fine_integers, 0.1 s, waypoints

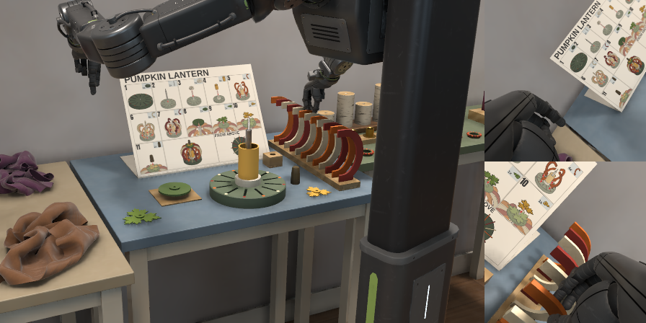R 461 -302 964, 1 -1 -100, 96 -27 1, 13, tips 13 27 105, 19 52 105, 5 52 105, -8 34 55, -18 33 50. L 574 333 1111, 0 0 -100, -82 57 0, 45, tips 13 0 104, 13 -79 105, 6 -37 62, -8 -34 55, -18 -32 50. Base. Camera -771 1034 1472, 71 -61 -35, -65 -76 1
46056,-30153,96446,24954,18895,87,1280,1304,2683,10463,1949,5229,10526,527,5217,10511,-830,3370,5549,-1793,3287,4985,57377,33342,111080,14522,-27858,43,4537,1298,40,10443,1256,-7859,10547,561,-3657,6249,-798,-3370,5533,-1769,-3238,4961,0,0,0

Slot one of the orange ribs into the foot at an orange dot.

46065,-30162,95895,24969,18882,80,1298,1309,2670,10466,1949,5247,10531,526,5228,10513,-834,3378,5624,-1755,3210,4992,57384,33350,111077,14521,-27859,49,4484,1295,29,10445,1262,-7854,10545,562,-3658,6260,-806,-3433,5451,-1726,-3246,4885,1,2,-1
